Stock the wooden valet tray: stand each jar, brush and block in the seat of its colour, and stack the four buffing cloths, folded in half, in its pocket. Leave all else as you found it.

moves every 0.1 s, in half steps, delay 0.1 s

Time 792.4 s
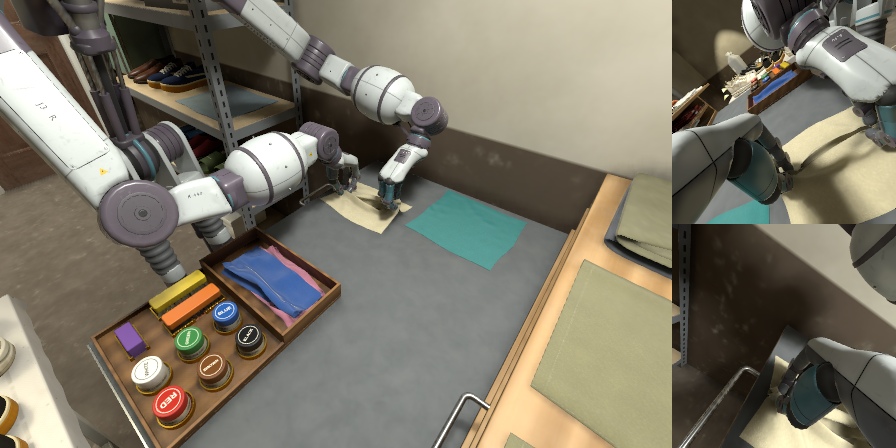C540 R501646472501600501567498574000t523551650i529572653m506572653e408587366 L534638443499600499567501574000t523453652i531435654m507438653e479566537

Rt499500500i500497499m500499500
Rt499498501i500498500m500500501
Rt499497501i500499500
Rt499496502i500500501m500501501
Rt499496502
Rt500499500i500498500m500499500
R498510497t500507498i500493498m500496499
Rt501515495i500488496m500494498
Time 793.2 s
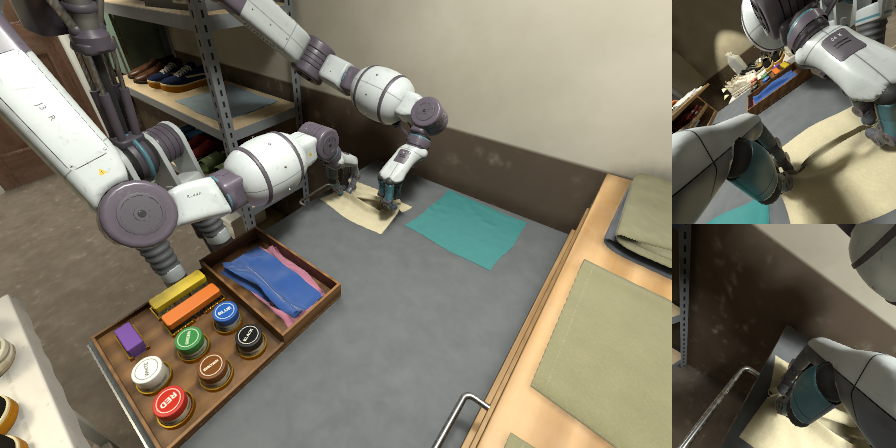C540 R501645472502600501567498574002t522549652i529572654m506571654e408587366 L534638443499600499567501574000t523453652i531435654m507438653e479566537

R498508497t501516494i500487496m501494498
Rm501494498
Rt501515494i500486495
hold
Rt501516494m500494498
hold
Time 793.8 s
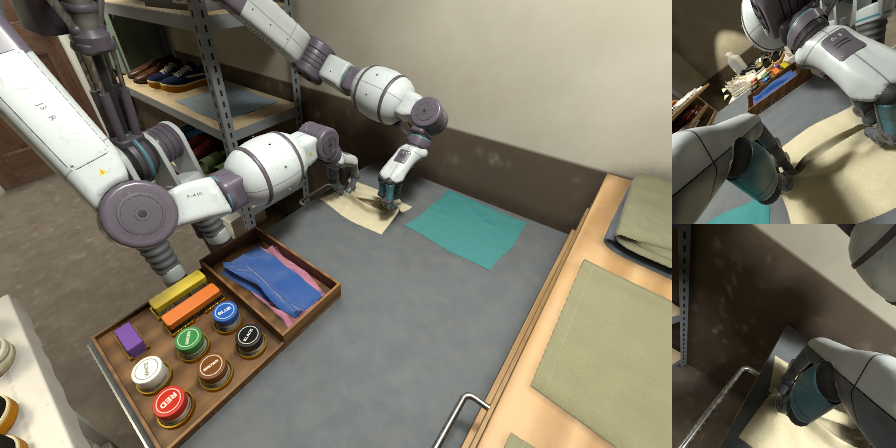C540 R501645472501600501567498574000t523551651i530571654m506569654e408587366 L534638443499600499567501574000t523453652i531435654m507438653e479566537

hold
hold
R499502498m500494497
hold
R499496498i499486495
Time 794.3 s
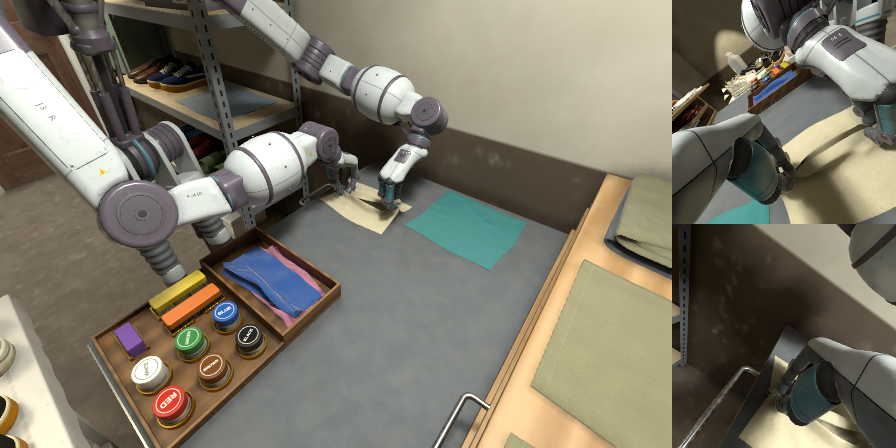C540 R501645472501600501567498574000t523551651i530571654m506569654e408587366 L534638443499600499567501574000t523453652i531435654m507438653e479566537

R500490497
R503482498
R504476499500500503500
R504476502i500486495
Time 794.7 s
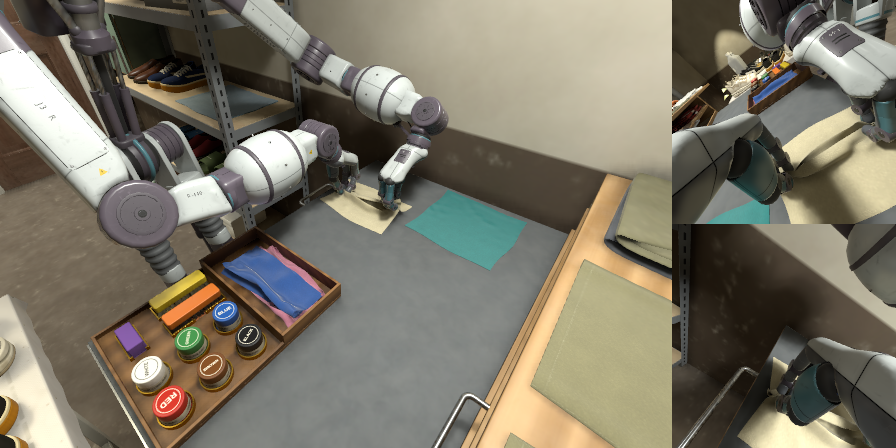C540 R501643471501600501567499574000t522551652i529571654m506568653e408587365 L534638443499600499567501574000t523453652i531435654m507438653e479566537

R504480502
R503488500
R502492499
R500496500
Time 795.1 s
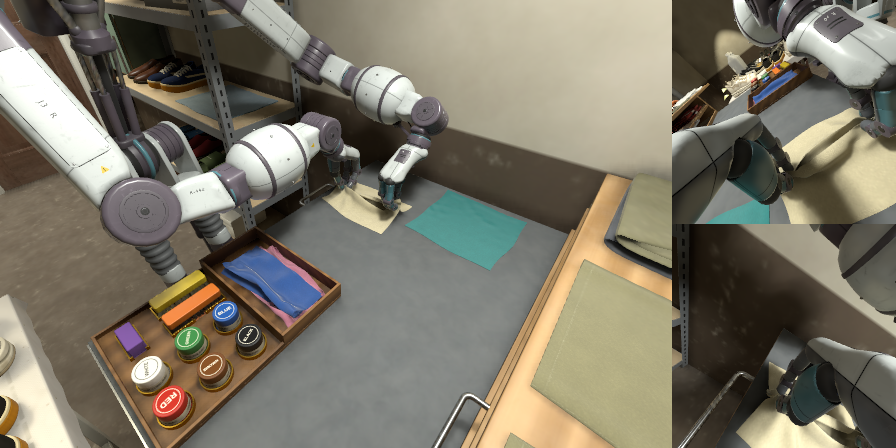C540 R502639472500600500567500574000t523551652i530571654m506568653e410585365 L534638443499600499567501574000t523453652i531435654m507438653e479566537

hold
hold
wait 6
R499496498 L499496498
R498488497 L497488495499500498500
